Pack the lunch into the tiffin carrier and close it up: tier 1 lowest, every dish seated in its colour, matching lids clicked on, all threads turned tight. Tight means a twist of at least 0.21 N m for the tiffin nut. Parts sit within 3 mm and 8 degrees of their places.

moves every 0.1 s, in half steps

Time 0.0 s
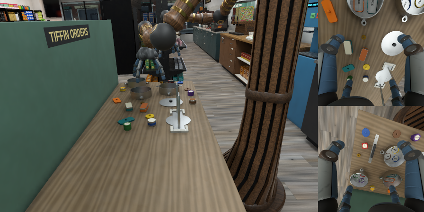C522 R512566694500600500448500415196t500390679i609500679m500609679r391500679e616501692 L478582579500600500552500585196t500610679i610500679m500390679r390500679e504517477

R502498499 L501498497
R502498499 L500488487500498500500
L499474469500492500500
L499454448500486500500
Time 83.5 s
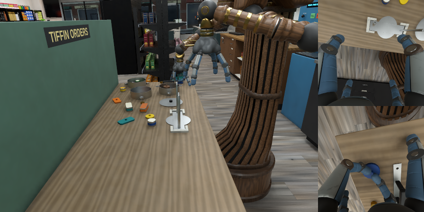C522 R539632709500600500416500445007t500487662i628500671m500514662r372500670e597539793 L551565497500600500421500562196t500610679i610500679m500390679r390500679e644523462

R502470499i492500504r508500504
R501448502r507500504
R501428502e492458511
R503424501i495500502r505500503e492456511
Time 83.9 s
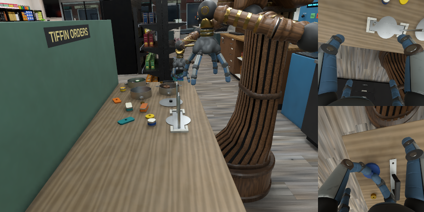C522 R539621709499600500416500445007t500487662i620500675m500514662r381500675e596533795 L551565498500600500421500562196t500610679i610500679m500390679r390500679e644523462

R503436501e492464506
R503458501
R501482502499498498500
hold
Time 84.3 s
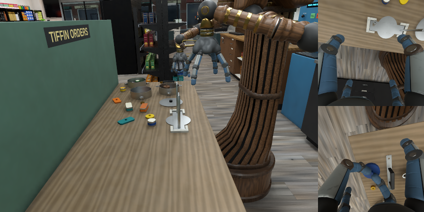C522 R539612709500600500417500445007t500487662i617500676m500514662r384500677e595527796 L551565497500600500421500562196t500610679i610500679m500390679r390500679e644523462

hold
hold
B500503501
B501511506
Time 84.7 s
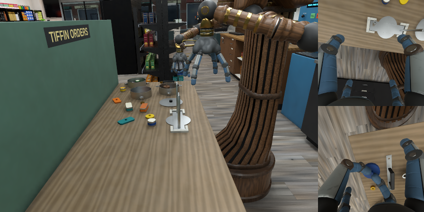C522 R539612709500600500417500444007t500487662i616500677m500514662r384500677e595527795 L551565497500600500421500562196t500610679i610500679m500390679r390500679e645523461

B503522513
B504534520
B505544526
B505552530
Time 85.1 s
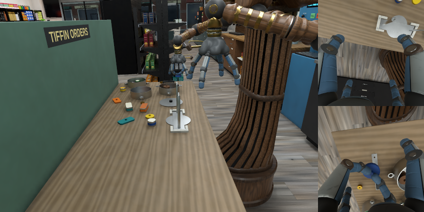C522 R534612694500600499420500441007t500487662i616500677m500514662r384500677e584528778 L556564483500600499419501558196t500610679i610500679m500390679r390500679e653523448

B506557533
B506558534
B505557534
B505555532
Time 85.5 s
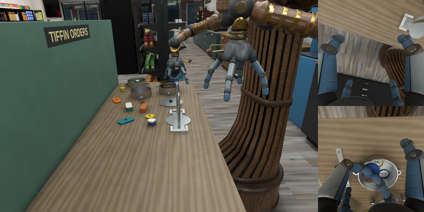C522 R525612651500600500427500432007t500487662i616500677m500514662r384500677e567527746 L571565444500600500413500549196t500610679i610500679m500390679r390500679e669523424

B505550529
B504542525
B503532520
B503521513
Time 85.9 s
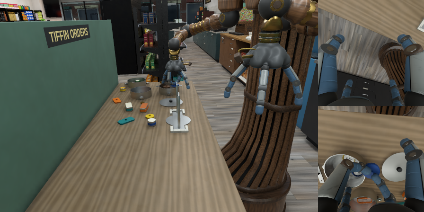C522 R522611622500600501432501426007t500487662i616500677m500514662r384500677e556527720 L584565419500600501409500542196t500610679i610500679m500390679r390500679e683523407

B502510506
hold
hold
R503500501498500501500
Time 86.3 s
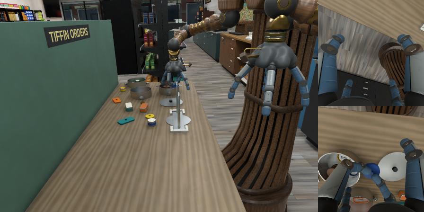C522 R522612620500600500433500426007t500487662i616500677m500514662r384500677e555527717 L585565417500600500409500541196t500610679i610500679m500390679r390500679e685523405

hold
hold
hold
hold
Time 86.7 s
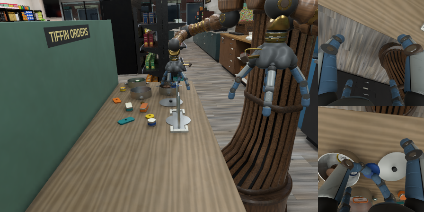C522 R522612619500600500433500426007t500487662i616500677m500514662r384500677e555528717 L586565417500600500409500541196t500610679i610500679m500390679r390500679e685523405

hold
R483498486
R466496466
R446496442
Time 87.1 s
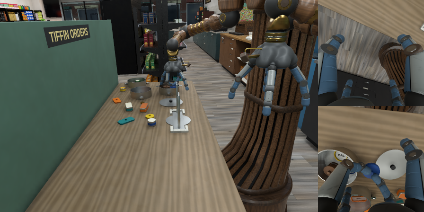C522 R518611615500600500433500426007t500487662i616500677m500514662r384500677e550529714 L586565417500600500409500541196t500610679i610500679m500390679r390500679e685523405

R433496427
R427494414e411508418
R427494405e410504408
R431494396e415506400
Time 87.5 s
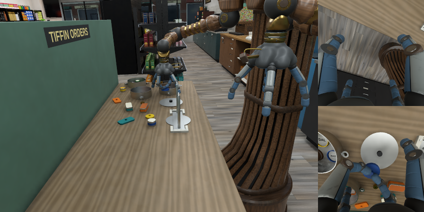C522 R502611597501600500433501426007t500487662i616500677m500514662r384500677e531530696 L585565417500600500409500541196t500610679i610500679m500390679r390500679e685523405

R436492394e422502397
R443492390
R450492386
R458492384
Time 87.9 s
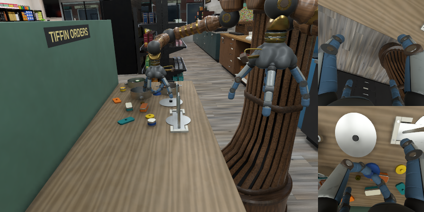C522 R489609572501600500433501426007t500487662i616500677m500514662r384500677e515531672 L586565417500600500409500541196t500610679i610500679m500390679r390500679e685523405

R464492383499498503500e451496383
R474494380e457494378
R481492376e466496377
R488492377e475496382
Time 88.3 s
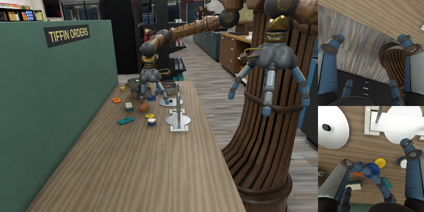C522 R483608545501600501434501425007t500487662i616500677m500514662r384500677e506531646 L586565417500600500409500541196t500610679i610500679m500390679r390500679e685523405

R494492378e482494378
R500494386e491494389
R505494400e496494400
R507494424
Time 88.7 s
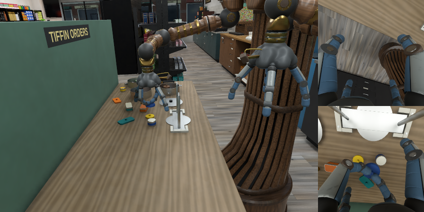C522 R482607519501600501434501425007t500487662i616500677m500514662r384500677e503529621 L586565417500600500409500541196t500610679i610500679m500390679r390500679e685523405

R508494448
R505496475
hold
hold
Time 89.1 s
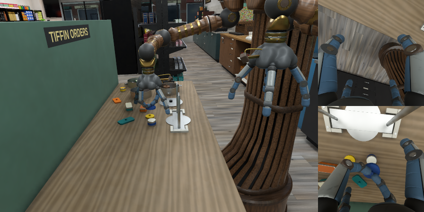C522 R483607512500600501434501425007t500487662i616500677m500514662r384500677e504529614 L586565417500600500409500541196t500610679i610500679m500390679r390500679e685523405

hold
Rt500507494m500490494
hold
R501502502
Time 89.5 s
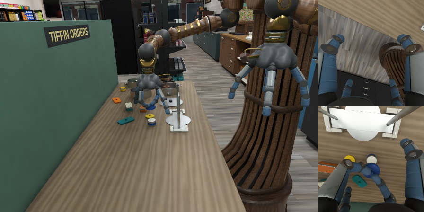C522 R483607512500600500434500425007t500488662i616500677m500514662r384500677e504529614 L586565417500600500409500541196t500610679i610500679m500390679r390500679e685523405

R501518502
R503536501
R503550501
R501556502e507522487
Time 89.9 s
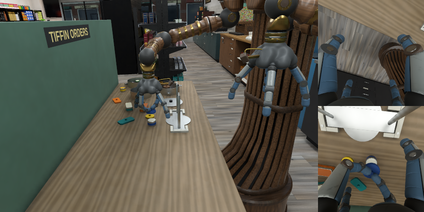C522 R483614512500600500434500425007t500488662i616500677m500514662r384500677e505533613 L586565417500600500409500541196t500610679i610500679m500390679r390500679e685523405

R503550501e507518487
R500532500
R502516504
R502504504
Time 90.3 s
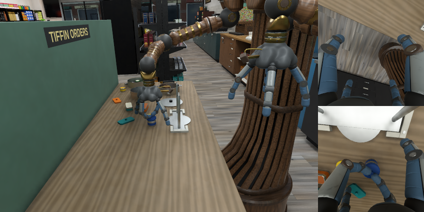C522 R483622512500600500434500425007t500488662i616500677m500514662r384500677e506536612 L586565417500600500409500541196t500610679i610500679m500390679r390500679e685523405

R501498502500500500500
R503498501
hold
R501506502
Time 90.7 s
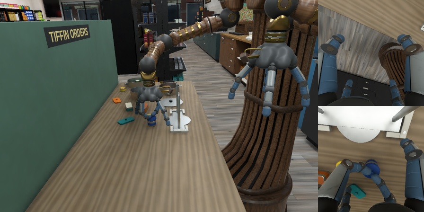C522 R483622511500600500434500425007t500488662i616500677m500514662r384500677e506536612 L586565417500600500409500541196t500610679i610500679m500390679r390500679e685523405

R502512504
R502516504
R501514502
R501516502
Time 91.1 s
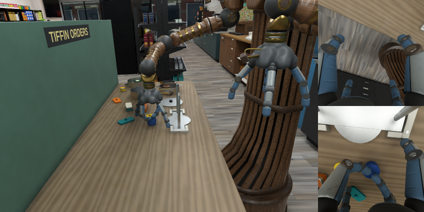C522 R483626512500600500434501425007t500487661i616500677m500514662r384500677e507538612 L586565417500600500409500541196t500610679i610500679m500390679r390500679e685523405

R501520502
R502528504
R502534504t500507497m500490494
hold
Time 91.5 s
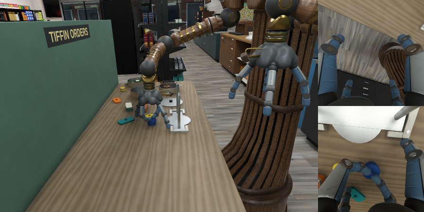C522 R483626511500600500434500425008t500487660i616500677m500514660r384500677e507539611 L586565417500600500409500541196t500610679i610500679m500390679r390500679e685523405

hold
R502522504
R502512504
R502504504
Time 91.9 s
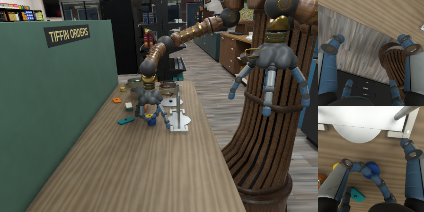C522 R483626511500600500434500425007t500487660i616500677m500514660r384500677e507539611 L586565417500600500409500541196t500610679i610500679m500390679r390500679e685523405

R502494504e497492499
R502486504
R502480504
R502472504t500507495m500488492
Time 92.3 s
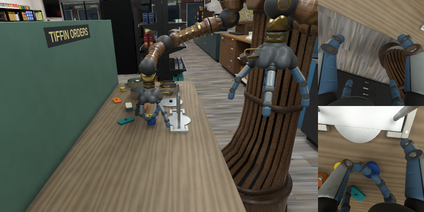C522 R483625511500600500434500425007t500488662i616500677m500514662r384500677e506538612 L585565417500600500409500541196t500610679i610500679m500390679r390500679e685523405

R502468504
R503464501
R503464501
R501468502
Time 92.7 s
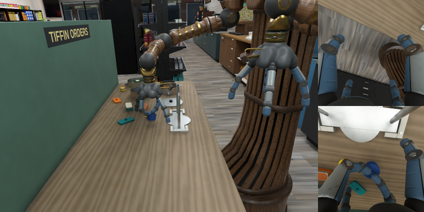C522 R483617511500600500434500425007t500488662i616500677m500514662r384500677e505535613 L586565417500600500409500541196t500610679i610500679m500390679r390500679e685523405

R501474502e495482496
R502484504
hold
hold
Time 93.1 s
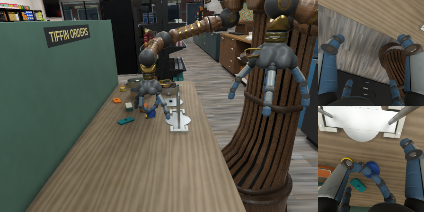C522 R483614512500600500434500425007t500488662i616500677m500514662r384500677e505532613 L586565417500600500409500541196t500610679i610500679m500390679r390500679e685523405

hold
R501498502i503500498m500488491r497500498
Ri505500497r496500498
Rr496500497
Ri506500497r495500497
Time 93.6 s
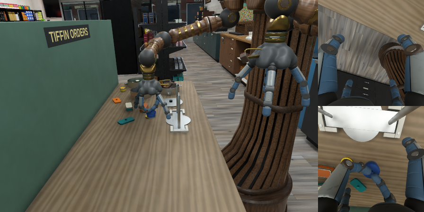C522 R483614512500600500434500425007t500488662i621500674m500514662r380500675e505532613 L586565417500600500409500541196t500610679i610500679m500390679r390500679e685523405

Ri506500497r495500497
Ri505500497r494500496
Ri504500497r494500497
Ri504500497r494500497
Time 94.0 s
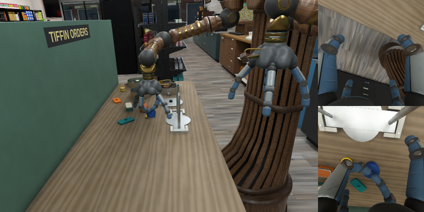C522 R483614512500600500434500425007t500488662i627500671m500514662r373500671e505532613 L586565417500600500409500541196t500610679i610500679m500390679r390500679e685523405

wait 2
Ri505500497r497500498
Ri505500496
Ri505500496
Ri504500497r497500498
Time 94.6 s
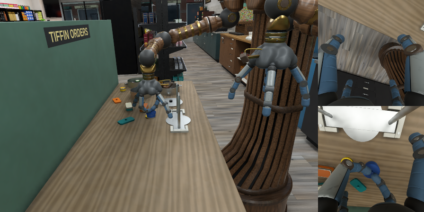C522 R483614512500600500434500425007t500488662i633500666m500514662r368500668e505532613 L586565417500600500409500541196t500610679i610500679m500390679r390500679e685523405

Ri506500496r498500498
Ri506500496r498500498
Rr498500498
hold
hold
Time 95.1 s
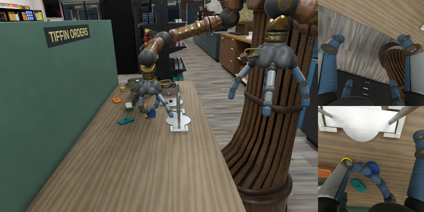C522 R483614512500600500434500425007t500488662i640500661m500514662r365500665e505532613 L586565417500600500409500541196t500610679i610500679m500390679r390500679e685523405

R507494526500508500500
R510492553500516500500
R514488581500524500500
R519486599500530500500e503504594
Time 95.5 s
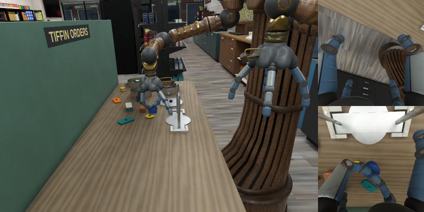C522 R485612522500600501426500433007t500488662i640500661m500514662r365500665e504534624 L586565417500600500409500541196t500610679i610500679m500390679r390500679e685523405

R522482613500534500500e508502607
R522482622499538498500e516506614
R523484624501540497500e525510614
R523484624501538497500e531506613
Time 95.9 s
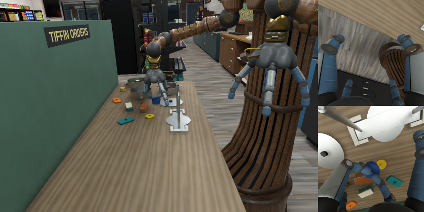C522 R490609550500600499409499460007t500488662i640500661m500514662r365500665e508535650 L586565417500600500409500541196t500610679i610500679m500390679r390500679e685523405

R524488625502538499500e539508611
R523494628502540499500e548512610
R522496626501540497500e556510608
R522498626501540497500e563510605
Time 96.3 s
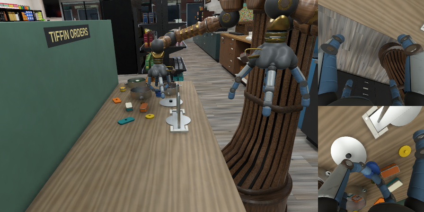C522 R495607577500600499401499488007t500488662i640500661m500514662r365500665e519537676 L586565417500600500409500541196t500610679i610500679m500390679r390500679e685523405

R523498628504540498500e568506602
R525496627504538498500e575504598
R524496625501538497500e585502595
R522498626501540497500e592502591
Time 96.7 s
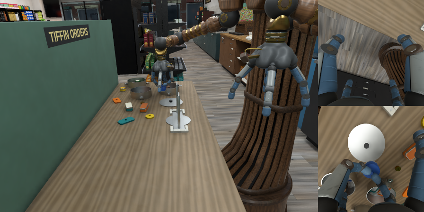C522 R500607605500600499402500518007t500488662i640500661m500514662r365500665e537538699 L586565417500600500409500541196t500610679i610500679m500390679r390500679e685523405

R522496626502540499500e598502586
R521496625502538499500e598494577
R521498616502536499500
R521500602502532499500
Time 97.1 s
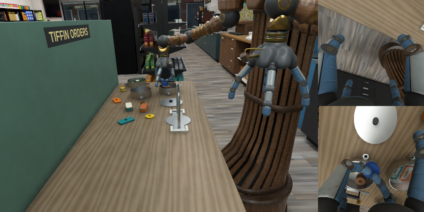C522 R505606631500600499411500545007t500488662i640500661m500514662r365500665e560538716 L586565417500600500409500541196t500610679i610500679m500390679r390500679e685523405

R516502580502524499500
R511502558502518499500
R507500530502510499500
hold
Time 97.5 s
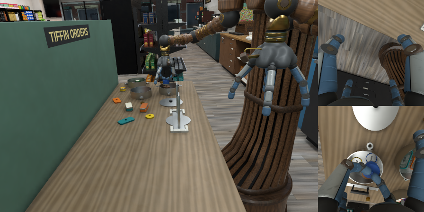C522 R507607641500600499417501555007t500488662i640500661m500514662r365500665e572539722 L586565417500600500409500541196t500610679i610500679m500390679r390500679e685523405

hold
hold
hold
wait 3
R500498500
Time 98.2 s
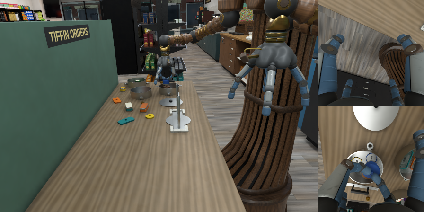C522 R507607641500600500417500555007t500488662i640500661m500514662r365500665e572539722 L586565417500600500409500541196t500610679i610500679m500390679r390500679e685523405

hold
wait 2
Ri500500499r497500497
hold
Rr496500497
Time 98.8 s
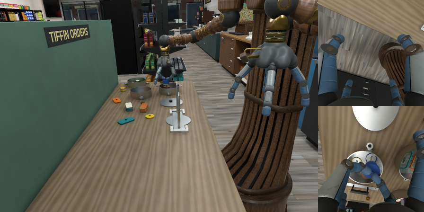C522 R507607641500600500417500555007t500488662i639500661m500514662r362500662e572539722 L586565417500600500409500541196t500610679i610500679m500390679r390500679e685523405

Rr496500497
hold
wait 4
R503518501e499504498
R503538501e503514496
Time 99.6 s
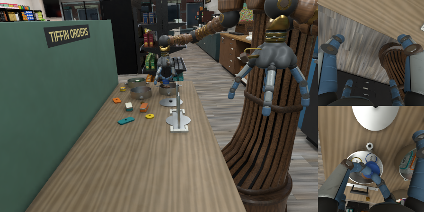C522 R507607641500600500417500555007t500488662i639500661m500514662r360500660e572539722 L586565417500600500409500541196t500610679i610500679m500390679r390500679e685523405

R503552501e506522494
R503558501
R503552501
R503538501
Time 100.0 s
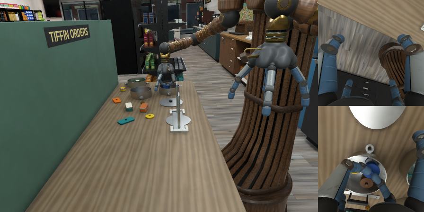C522 R507620641501600500417501555007t500488662i639500661m500514662r360500660e573544720 L585565417500600500409500541196t500610679i610500679m500390679r390500679e685523405

R503526501
R503518501
R501508502
hold
